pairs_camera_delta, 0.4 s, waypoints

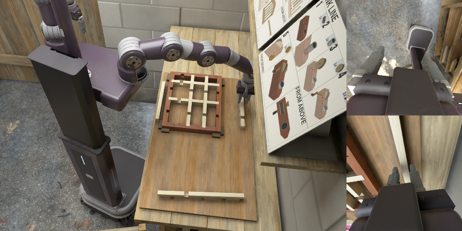R 367 -79 1639, -2 62 78, 99 9 -6, 28. L -514 -458 1634, -2 62 79, 90 35 -25, 94. Base. Camera 1302, 2 -62 -78

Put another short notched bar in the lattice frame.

R: position x=+0 y=+19 z=+26 rotation rx=+0.4 ry=+0.2 rz=-0.1 | L: position x=+0 y=+0 z=+0 | base forward=+0 left=+0 turn_left=+0.0
